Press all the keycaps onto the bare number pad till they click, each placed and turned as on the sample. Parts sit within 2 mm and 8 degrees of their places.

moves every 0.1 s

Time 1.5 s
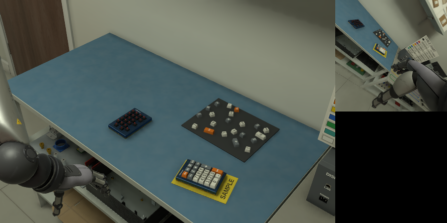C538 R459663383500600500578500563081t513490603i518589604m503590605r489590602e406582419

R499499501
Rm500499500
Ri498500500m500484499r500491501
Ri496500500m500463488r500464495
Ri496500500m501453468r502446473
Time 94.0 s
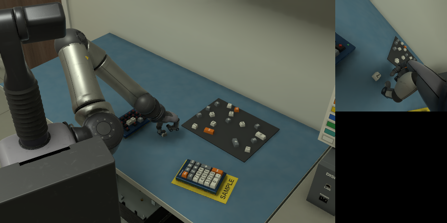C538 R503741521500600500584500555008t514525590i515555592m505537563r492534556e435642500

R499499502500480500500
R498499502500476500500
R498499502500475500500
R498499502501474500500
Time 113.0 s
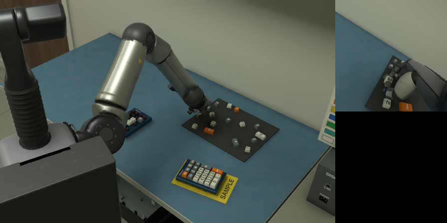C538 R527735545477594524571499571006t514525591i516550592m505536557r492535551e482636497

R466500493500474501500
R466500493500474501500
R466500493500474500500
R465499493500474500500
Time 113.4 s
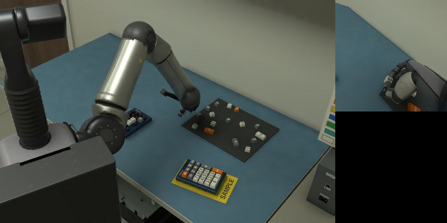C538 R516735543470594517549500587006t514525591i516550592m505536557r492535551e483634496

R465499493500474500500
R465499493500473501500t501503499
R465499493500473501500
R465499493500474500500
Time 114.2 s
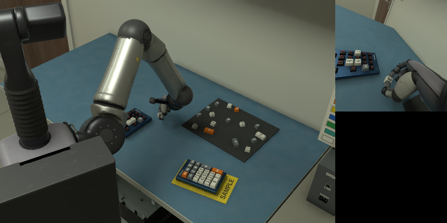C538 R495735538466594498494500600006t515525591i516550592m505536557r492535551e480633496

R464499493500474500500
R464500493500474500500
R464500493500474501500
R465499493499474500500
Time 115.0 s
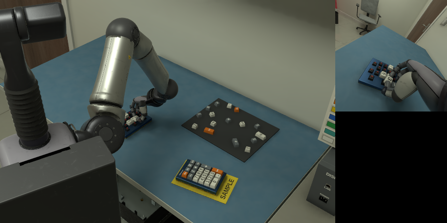C538 R473735533472594480442500581006t515525591i516550592m505536557r492535551e472633498

R469502494500477500500
R474505495500481500500
R482505497500487500500
R488505497500492500500
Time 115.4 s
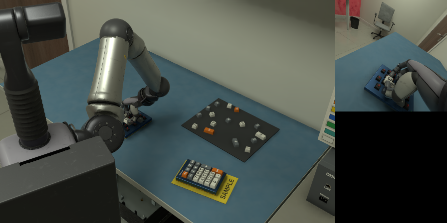C538 R466737532477594475427500568006t515525591i516550592m505536557r492535551e467634500

hold
R497502498
R498501499
hold
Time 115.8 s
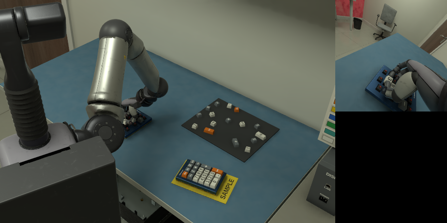C538 R465738531477594475425500566006t515525591i516550592m505536557r492535551e467635500

hold
hold
R500501500500501500500
R500504500500503500500t501502499
R500507500i500498499m500500501
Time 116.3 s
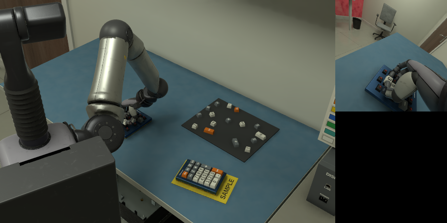C538 R465738532477594475426500568006t515525591i516550592m506536557r492535551e467635501

R499509500t500501500r500500501
R499508500e506506503
R499506500
R499504499t500501500i500499500
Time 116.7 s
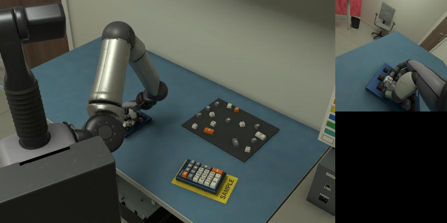C538 R465741532477594475427500568006t515525591i515550592m505536558r492535552e468637502

Rt500499500i500501500r500500499
Rt500498500i500503500
Rt500497500
hold
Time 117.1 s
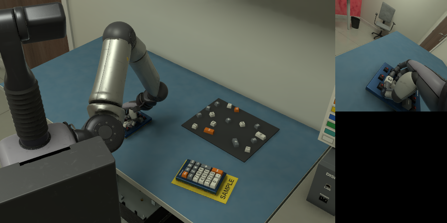C538 R465741532477594475427500569009t515522591i516551591m505536558r492535551e469637502

R500499500t501500500
R501495501i499503501
R502491502t500502500
R501491502i500503501
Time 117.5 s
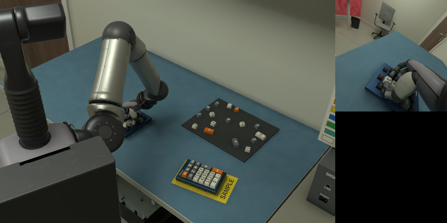C538 R465740532477594475427500568009t516523591i515553592m505536558r492535551e468637501

Ri500502500m500500502r500499502
Ri500501500m500500503r500499503
R500498499t499501499m500500503r500499504
Rm500500502
hold
R499499499501500500500m500500501
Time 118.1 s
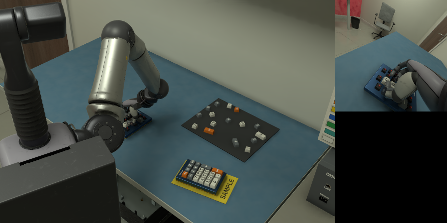C538 R465739532477594475427500568009t514524590i515555592m505536562r492533555e468636501

R497499501506501498500
R495499501513501495500
R493498502518502493500
R493498502521501491500
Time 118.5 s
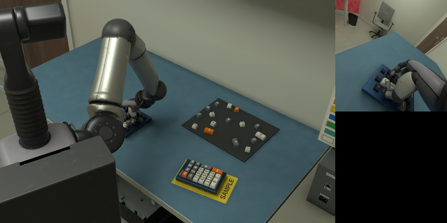C538 R464739533480597485428495569008t514525590i515555592m505536562r492533555e469633499

R493498501521502491500
R493500501520501491500
R495503500514501493500
R497506500e508502500
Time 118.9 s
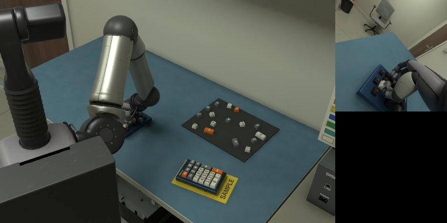C538 R463739535488599507428487568008t514525590i515555592m505536562r492533555e471630496

R499510499e508507504
R500513498
R500513499
R500511500500500500500t501498503
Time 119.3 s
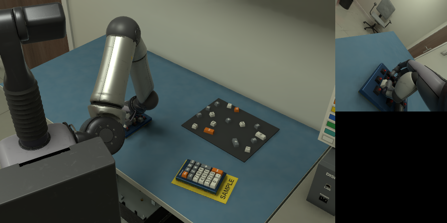C538 R463741534490599510428486568006t514527587i515555592m505536562r492533555e472631497

Rt501497505
R499509501t501496506
Rt502495507
Rt502494507
R499508501t502493508
R499499501t502492508
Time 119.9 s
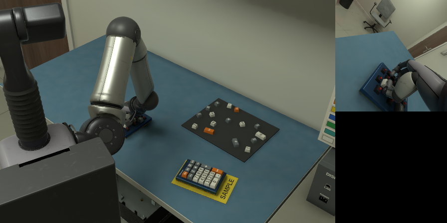C538 R463741534491599510428486568005t514528587i515555592m505536562r492533555e472631497

R501490500500501501500
R509486498500503501500t502491507
R522485493499507500500t501491505
R539487487499512500500t500496502
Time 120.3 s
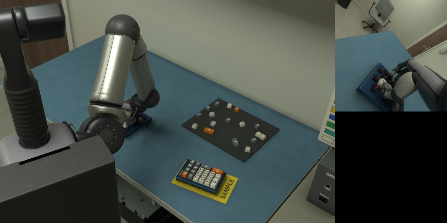C538 R465738534490599510430486570013t516520595i515555592m505536562r492533555e472628495

R553492483499516499500t499503497
R563497481498519499500t499505496
R567499481498520498500t499505496
R568500480498521498500
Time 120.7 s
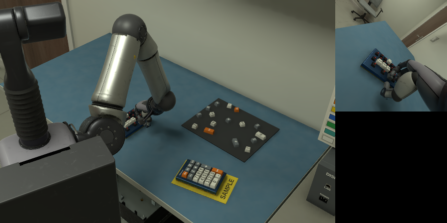C538 R483736529493599509444488582010t515523592i515555592m505536562r492533555e478627492

R568499480498521498500
R568499479498521499500
R569499479497521499500
R569499479497521499500e524510496
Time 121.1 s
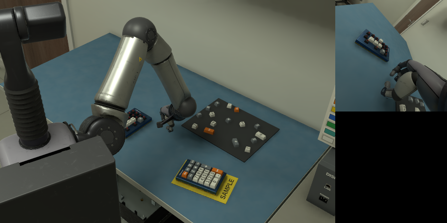C538 R505736523496600508463491593009t515524591i515555592m505536562r492533555e484629491

R569499480497521499500
R569499480498520499500
R568500480498520499500
R569500480497521499500
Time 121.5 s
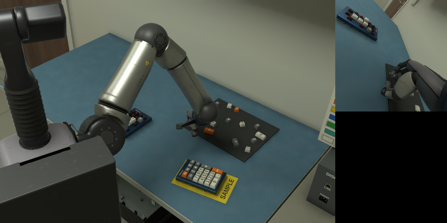C538 R527736517498600506484494599009t515524591i515555592m505536562r492533555e492633490

R569500480497521499500
R569499480497521499500
R568499480498521499500
R568502480498521499500e528524492
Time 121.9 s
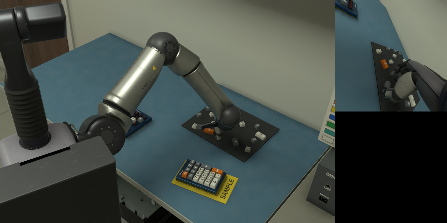C538 R549736512499600503507497600009t515524591i515555592m505536562r492533555e499640490

R567505480498520499500
R559509482498518500500
R549511485498515500500
R534511490498511500500
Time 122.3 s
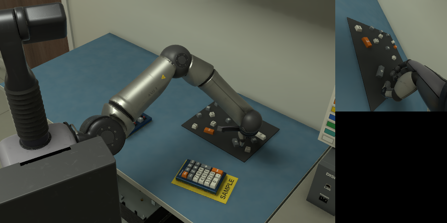C538 R568738506499600501526499596009t515524591i515555592m505536562r492533555e508648488

R521509494499507499500
R511506497
R505504498
R501502499
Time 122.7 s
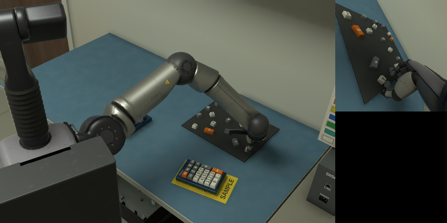C538 R574741505500600500532500595009t515524591i515555592m505536562r492533555e511652487

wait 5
R499499501
hold
hold
hold
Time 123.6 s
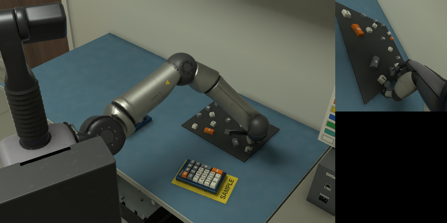C538 R574741505500600500532500595009t515524591i515555592m505536562r492533555e511652486

R495505501
R493510502
R493513502
R495512501
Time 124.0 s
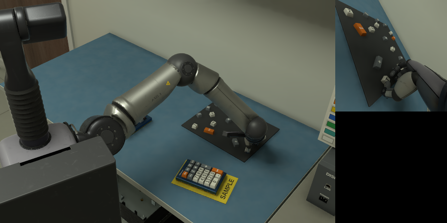C538 R573744505500600500532500595009t515524591i515555592m505536562r492533555e511653486

hold
hold
R499501500
R499500500t500502500i500495500
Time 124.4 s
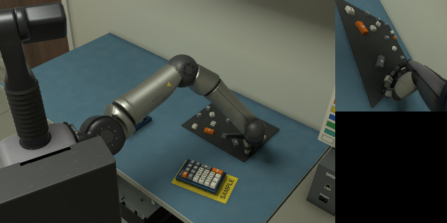C538 R572746505500600500532500595009t515524591i515555592m505536562r492533555e512653486

Rt500503500
Ri501494500
Rt500501500i500499500
Rt500500499i501497498m500500499
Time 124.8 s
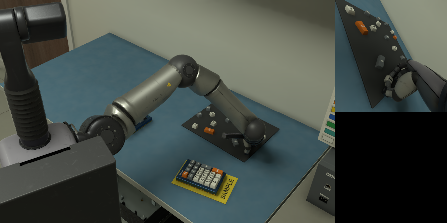C538 R572746505500600500532500595005t515526591i515551593m505536562r492533555e512654486

Rm500500498r500500498
R499499500t500502498i500496498m500500497
R499496500t500503499i500497499r500500497
R498491500m500500498
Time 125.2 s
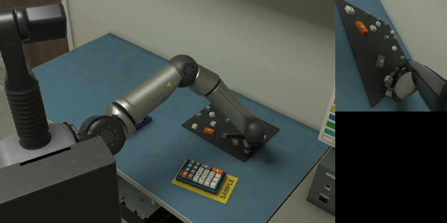C538 R572746505500600500532500595006t515525590i515550592m506536559r492534553e512654486

R495485501500499500500m500500498r500501498
R489480503500497500500
R477478507500494500500
R464477511500490500500e480473506
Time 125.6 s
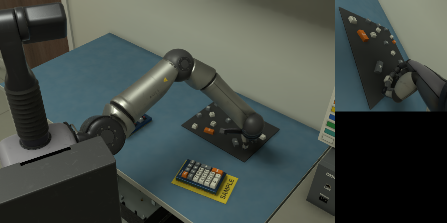C538 R569740506500600500529500596006t515525591i515550592m506536558r492534551e509650488

R450480515500485500500
R440484518500482500500
R433490519500480500500
R431494521500480501500
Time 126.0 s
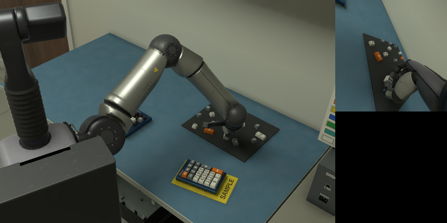C538 R551736512501600500511500599006t514525591i515550592m506536558r492534551e500640490

R430497521500479501500
R430499521499479501500
R430499520499479500500e472482503
R430499520500479500500
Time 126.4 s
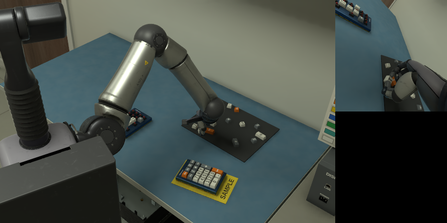C538 R529735518500600500489500599006t514525591i515550592m506536558r492534551e490634492

R430499520500479500500
R430499520500480501500
R430499521500480501500
R430499521500480501500
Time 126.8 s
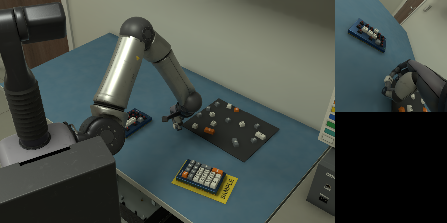C538 R508735524500600500467500595006t514525591i515550592m506536558r492534551e481629492

R430499521500479500500
R430500520500479500500e473493502
R430500520500479500500e474494502
R430500520500479500500
